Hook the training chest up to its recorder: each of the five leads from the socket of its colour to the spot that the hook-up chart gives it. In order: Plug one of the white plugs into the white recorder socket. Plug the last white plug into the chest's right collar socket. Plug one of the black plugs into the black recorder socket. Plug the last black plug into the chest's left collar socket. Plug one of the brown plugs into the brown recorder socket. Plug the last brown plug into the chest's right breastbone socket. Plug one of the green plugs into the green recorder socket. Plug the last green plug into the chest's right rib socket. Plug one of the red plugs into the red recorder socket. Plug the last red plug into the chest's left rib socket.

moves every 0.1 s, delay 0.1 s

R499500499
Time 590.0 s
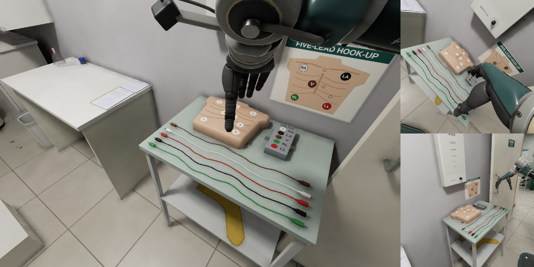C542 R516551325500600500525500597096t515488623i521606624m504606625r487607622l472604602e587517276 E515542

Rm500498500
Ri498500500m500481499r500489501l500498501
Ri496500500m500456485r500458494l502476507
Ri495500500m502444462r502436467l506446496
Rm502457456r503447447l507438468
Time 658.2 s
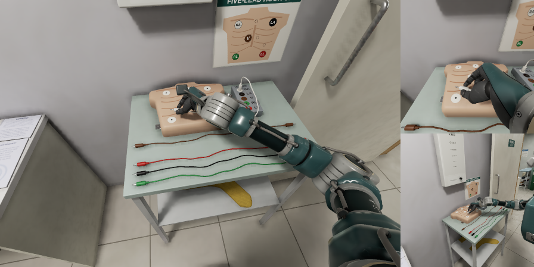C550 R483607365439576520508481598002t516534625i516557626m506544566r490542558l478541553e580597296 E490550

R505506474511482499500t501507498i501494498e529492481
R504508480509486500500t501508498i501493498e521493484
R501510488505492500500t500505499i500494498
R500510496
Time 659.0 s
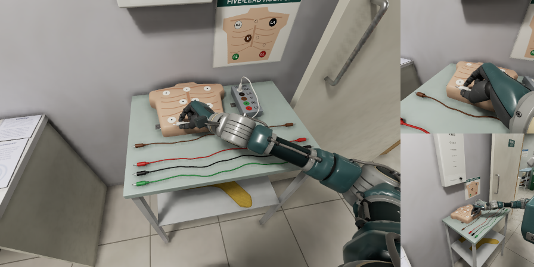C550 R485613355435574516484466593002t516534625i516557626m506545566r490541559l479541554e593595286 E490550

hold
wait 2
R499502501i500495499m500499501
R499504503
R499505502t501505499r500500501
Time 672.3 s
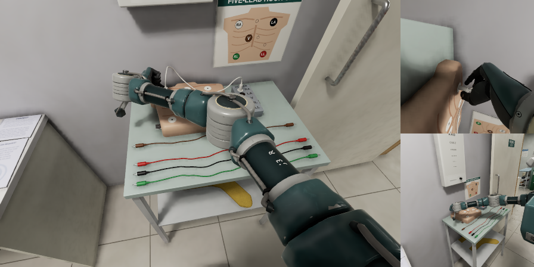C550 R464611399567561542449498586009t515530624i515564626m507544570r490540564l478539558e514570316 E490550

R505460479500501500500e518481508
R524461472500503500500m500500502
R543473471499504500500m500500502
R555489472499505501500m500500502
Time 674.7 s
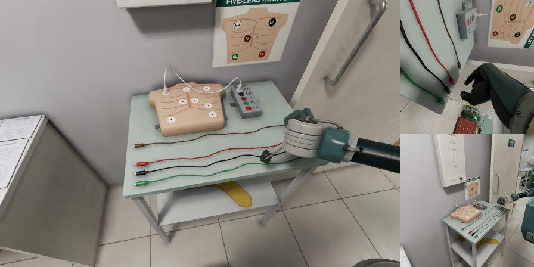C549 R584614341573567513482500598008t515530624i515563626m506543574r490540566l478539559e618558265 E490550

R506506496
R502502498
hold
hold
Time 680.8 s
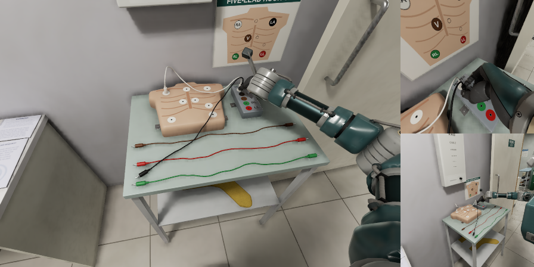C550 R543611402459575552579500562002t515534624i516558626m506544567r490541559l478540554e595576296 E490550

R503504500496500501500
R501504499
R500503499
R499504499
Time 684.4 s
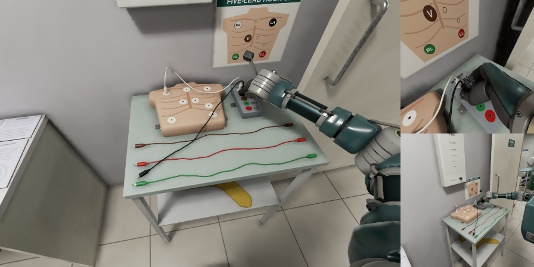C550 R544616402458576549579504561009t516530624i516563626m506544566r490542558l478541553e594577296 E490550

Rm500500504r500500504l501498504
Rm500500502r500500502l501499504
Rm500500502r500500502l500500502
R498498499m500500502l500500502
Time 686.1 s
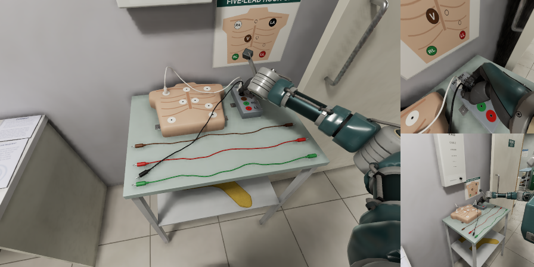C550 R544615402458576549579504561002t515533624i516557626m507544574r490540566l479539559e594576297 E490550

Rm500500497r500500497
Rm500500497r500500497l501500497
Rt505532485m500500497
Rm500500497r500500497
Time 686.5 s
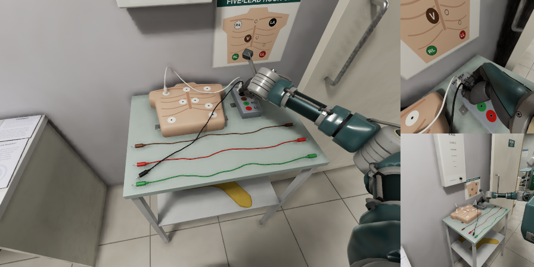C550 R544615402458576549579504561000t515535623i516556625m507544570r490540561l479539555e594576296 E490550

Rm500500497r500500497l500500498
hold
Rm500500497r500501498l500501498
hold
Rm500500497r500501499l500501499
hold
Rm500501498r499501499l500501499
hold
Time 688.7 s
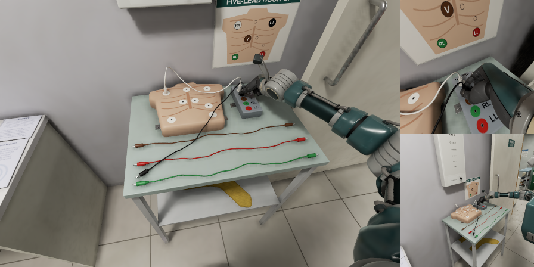C549 R544617403443576533553504585001t518535624i516556625m507545563r490542556l478542551e598574294 E490550

hold
hold
R498509497498499499500
hold
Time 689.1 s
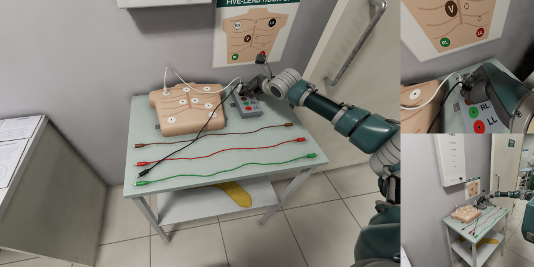C549 R544617404441575529548503588001t518535624i516556625m507545563r490542556l478542551e598574294 E490550

hold
hold
R498503498
R499497499
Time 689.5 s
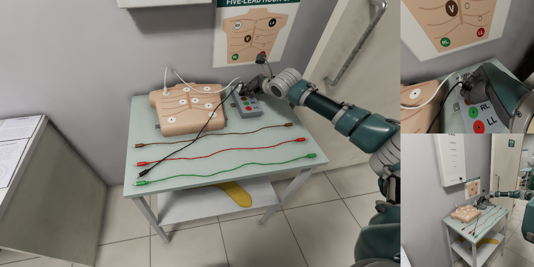C549 R544617403441576529547504588001t518535624i516556625m507545563r490542556l478542551e598574294 E490550

R499496499e501495501
Rt501525489i505476488r500501500
R499498498t501509497i502491497
R499499498t501499500i500501500r500499500
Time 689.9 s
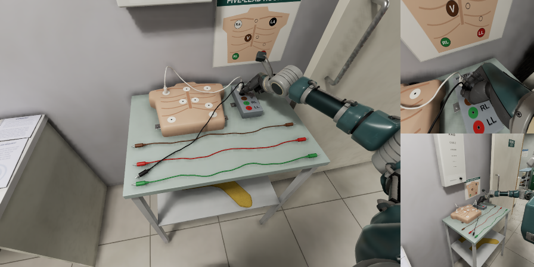C550 R545616403442577527547504588001t517534624i516556625m507545563r490542556l478542550e598572293 E490550

Rt501499500i500501500r500499500
Rt501498500i500501500
Rt501498500i500501500
Rt500497500i499502500
Rt500498500i499502499
hold
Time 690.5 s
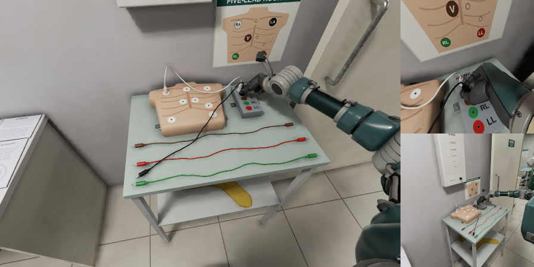C550 R545616403442576528547504588006t518531624i516559625m507545563r490542556l478542550e599572293 E490550

Rt499500500i500502500m500499505r500499502l501498502
R499499499t498501500i500502500m500499504r500499506l501498505
R501493498m499499508l500499504
R504485496i499501500m499500505l500499506
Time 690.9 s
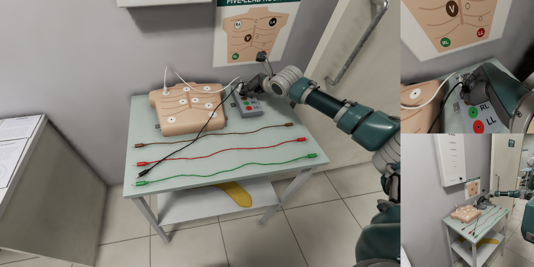C550 R545616403442576527547504588008t517530624i516562625m507544566r490541558l479540552e599572293 E490550

R507472494t499500500r500500502
R507463489501499500500m500500502r500500502l501499504
R498456478501495500500m500500502r500500502l500500502
R486456467500491500500m500500502r500500502
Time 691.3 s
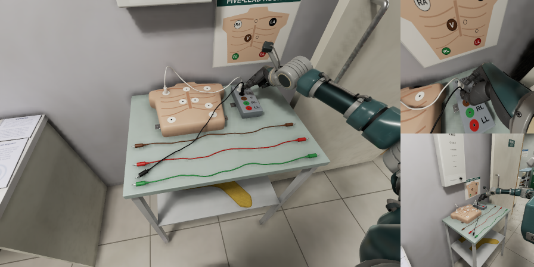C550 R547606401441576528547504588008t515530624i515563625m506544571r490540563l479539558e602568291 E490550

R471469460500486499500m500500502r500500502
R459486457501483499500m500500502e508492491
R452498457501481499500
R451502457500481500500r500500501
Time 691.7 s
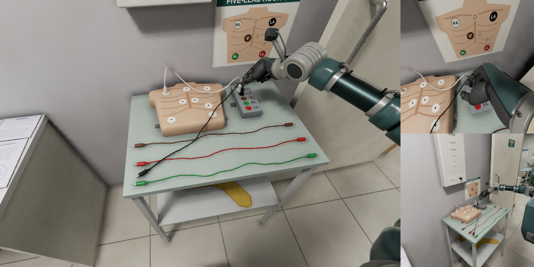C550 R536593385438577518531503595008t515530624i515563625m506543573r490540565l478539559e607563286 E490550

R450504457500481500500
R450505457501481500500
R450506457501481499500
R451507458501481499500e493503509
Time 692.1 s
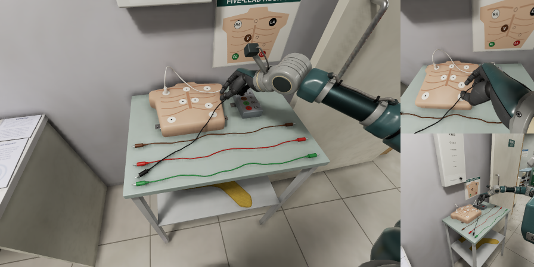C550 R516595367436577501504502600008t515530624i515563625m506543574r490540566l478539559e607564286 E490550

R451509458500482499500
R451510458500482500500
R451512458501481500500
R451513459501481500500
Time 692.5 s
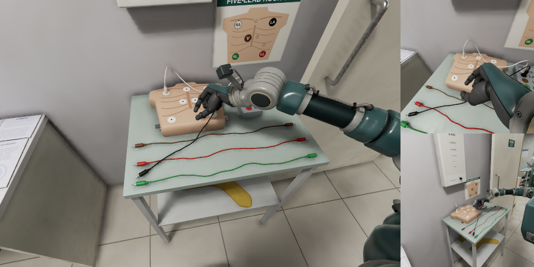C550 R496599349439578485477501597008t515530624i515563625m506543574r490540566l478539559e602567291 E490550

R451515459501482499500
R452517459501482499500e474513520
R453522459501483500500e471515519
R456526462500485500500
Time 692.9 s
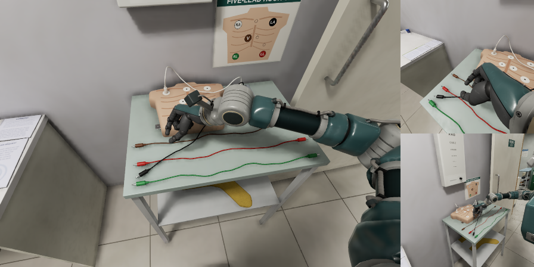C550 R473606330447579469449500586008t515530624i515563625m506543574r490540566l478539559e589575301 E490550

R464528469500490500500
R473526477500495500500
R483520484
R490513490
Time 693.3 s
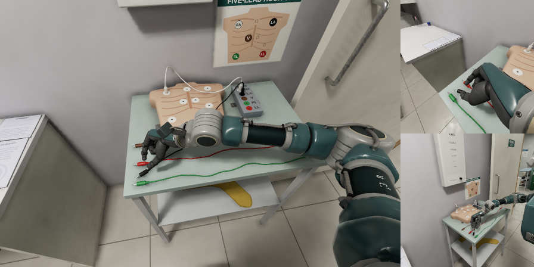C550 R461617318451579462439500579008t515530624i515563625m506543574r490540566l478539559e581582304 E490550

R495507494
hold
R499501499
hold
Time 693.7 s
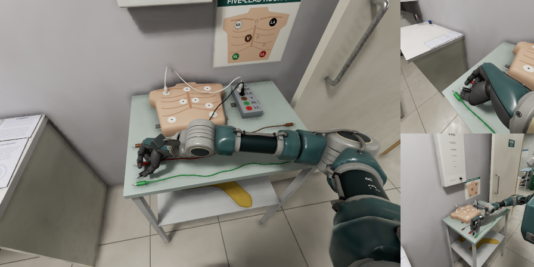C550 R458621316451579462439500579008t515530624i515563625m506543574r490540566l478539559e579585304 E490550

hold
R499499499
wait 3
R498506502501500499500
R498511504502500499500
R498515504
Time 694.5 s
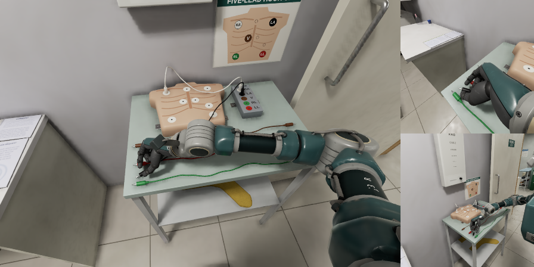C550 R458622317452579463439500579008t515530624i515563625m506543574r490540566l478539559e578585304 E490550

R499514502
R499512500
R499508499t500502500i500498500
R499505499t500504500i501496500
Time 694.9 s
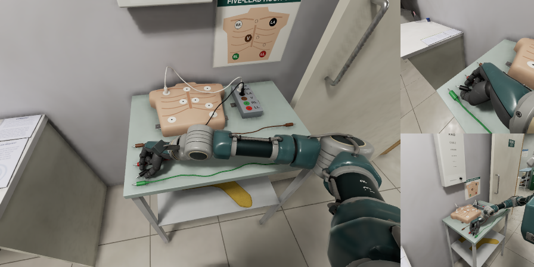C550 R457627318452580463439499579008t516530624i515563625m506543574r490540566l478539559e577588304 E490550

hold
Rt498504500i500496500
Rt498504500i500496500
Rt498504500i500496500
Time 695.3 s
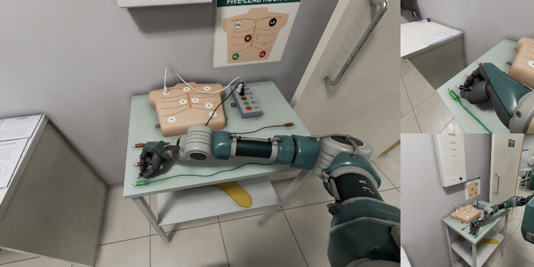C550 R457628318452579463439499579003t517533624i516559625m506543574r490540566l478539559e577588304 E490550

Rt498501500i500499500
Rt498505498i500496498m500500499r500500499
R500504498t498509497i501492497m500500497r500500497l501500497
Rt499512496i502489496
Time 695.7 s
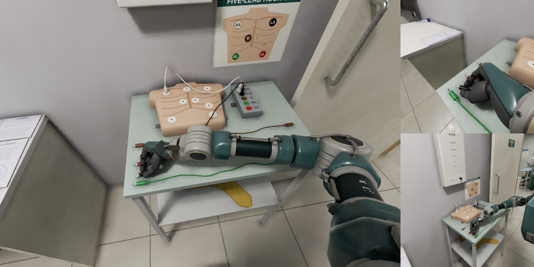C550 R457628318452579463439499579002t517534625i516558625m506544574r490540566l478539559e577588304 E490550

Rm500500497r500500497
R500503499m500500497r500500497l501500498
R500499499m500500497l501500498
R500494499m500500497r500500497l500500498
R500485499t499509497i501492497m500500497r500500497l500500498
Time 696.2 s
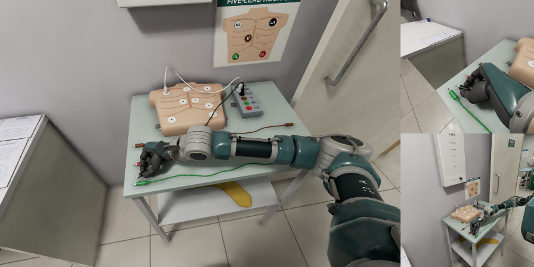C550 R457628318452580463439499579001t517535624i516557625m506544569r491540561l479539555e577588304 E490550

R500476499501501500500t500505499i501495499m500500497l500500498e503487505
R504467503505504502500t500504499i500497499r499501498l500501499
R510463509509508504500
R520470519514511506500r499502500
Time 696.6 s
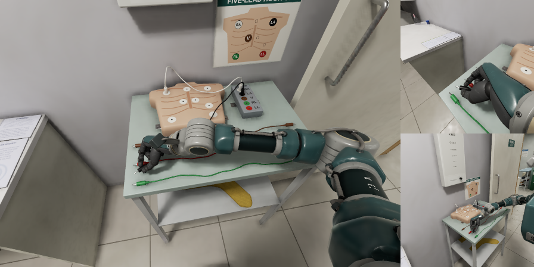C550 R458618319450580467441497580001t516535624i516558625m506544566r490540559l479540553e579584304 E490550

R529481529517514508500m500500501r500501501
R534491536518516509500t501506498i501495498
R535497538519516509500t501507498i501493498m500501500r500501500
R534501538519516509500t501508498i501492498m500501498r500501498l500501499
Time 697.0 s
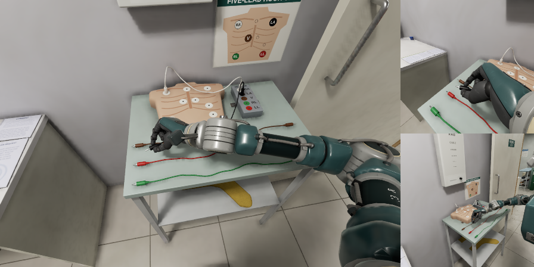C550 R469609331438578496459472587001t516535624i516558625m506544566r490542559l479540553e590586296 E490550

R532503538518516509500t501509497i501491497e513527465
R526508534515513507500t501510497i502490497m500500498r500501498l500501498e505526471
R519513528511509505500m500500498e499523478
R510515518t501511497i502490497r500500499e496518487
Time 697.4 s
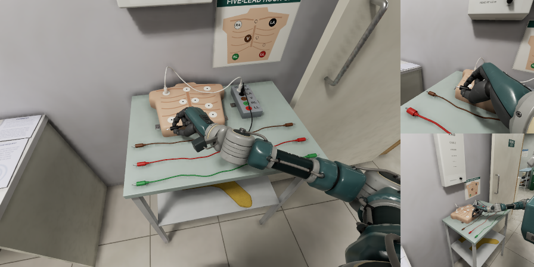C550 R482610348432568528481447583001t516535624i516557625m507545564r490543557l478541552e595597283 E490550

R503513510e496511494
R499508504501501500500t501510497i501491497e497506498
Rt501506498i500494498e498503499
R499501499t501504499i500496499m500500502r500500501l500500501
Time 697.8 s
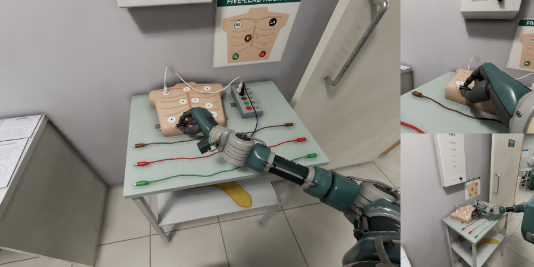C550 R485615354431565534486443581001t516536624i517557625m507545563r490543556l478542551e594601279 E490550

Rr500499502l501499502
Rm500499503
Ri501495498
hold
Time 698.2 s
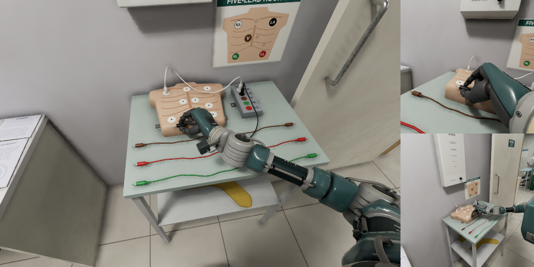C550 R485615354432564534486442581001t517535624i516558626m507545565r490542558l479541553e593602279 E490550

hold
R499501501
R498502503i500496499m500500501r500500501l500500501
R498503503
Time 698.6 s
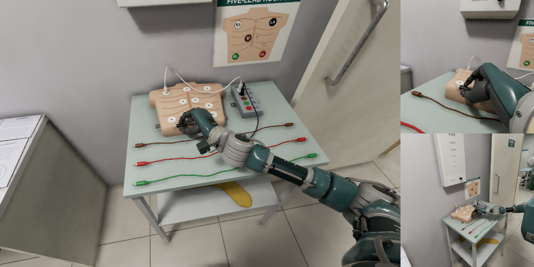C550 R484615355432565534486443581001t517535624i516557625m507544566r490542559l479541553e593602279 E490550

R499503502
R500504501t500504499m500500501r500500501l500500501
R501505502
R501505503
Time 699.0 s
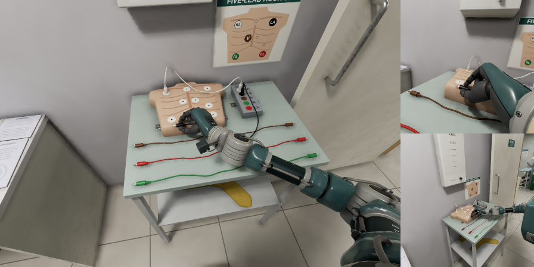C550 R484617356431564534486442581001t518535624i516558625m507544567r490542560l478540554e592603279 E490550

R501505503
hold
R500505502t497506498
Rt497507498i501495499
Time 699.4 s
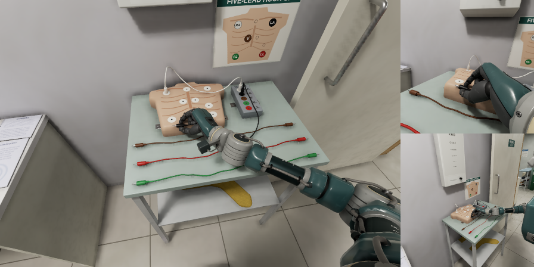C549 R484617357431564534486442580002t519534625i516557625m507544568r490542560l478540555e592603280 E490550

Rm500500499r500500499l501500499
hold
hold
hold
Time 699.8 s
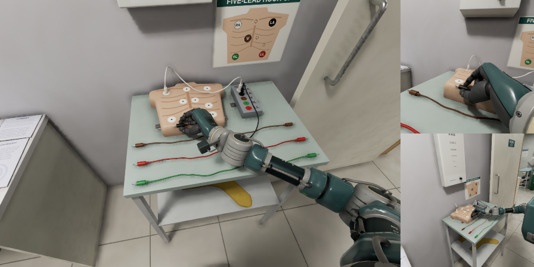C549 R484617357431564534486442580002t519534625i516557626m507544567r490542559l479540554e592603280 E490550

hold
R500505503t497506498i500496498
hold
Ri500497499m500500501l500500501
Rr500500501
Rt498506499
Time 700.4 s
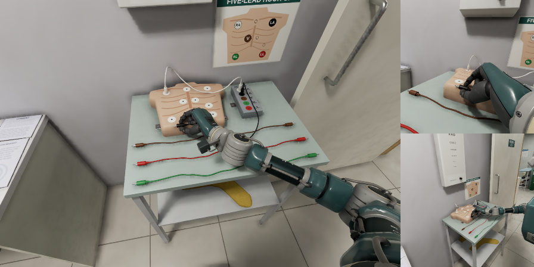C549 R484617357431564534486442580002t518533625i516557625m507544567r490542559l479540554e592604280 E490550

hold
Rt499505499
hold
hold
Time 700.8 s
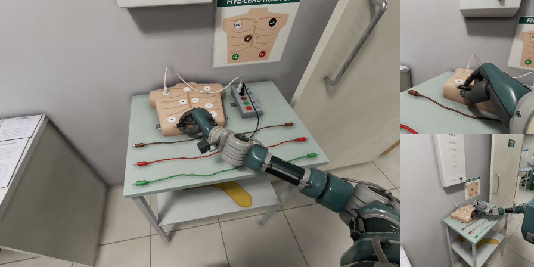C549 R484617357431564534486442580002t517534625i516558626m507544568r490542560l479540555e592603280 E490550

R500501499t499509497i501492497
R501494496t499512496i501490496m500500498r499500498l500500499
R502482493500500498500i501489496m500500497l500501498
R503470492501499496500t500509497i501491497r500501497
R504464501503499487500t500508498i501492498m500501498l500501498
